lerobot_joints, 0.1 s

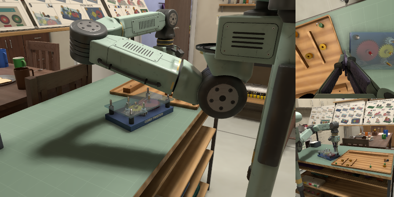R joints -19 105 73 121 68 96 90, 497 -272 105, 0 0 -100, 27 96 0, 0. Torso joints 600. Base. Camera 127 559 384, 44 -82 -36, -88 -47 0
{"j1.pos": -19.0, "j2.pos": 105.2, "j3.pos": 73.4, "j4.pos": 121.4, "j5.pos": 68.1, "j6.pos": 95.7, "j7.pos": 89.8, "grip.pos": 0, "t1.pos": 599.6, "forward.pos": 0.0, "left.pos": 0.0, "turn_left.pos": 0.0}

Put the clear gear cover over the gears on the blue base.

{"j1.pos": -19.0, "j2.pos": 103.7, "j3.pos": 75.9, "j4.pos": 122.6, "j5.pos": 70.5, "j6.pos": 94.1, "j7.pos": 89.4, "grip.pos": 0, "t1.pos": 599.5, "forward.pos": 0.0, "left.pos": 0.2, "turn_left.pos": 0.0}
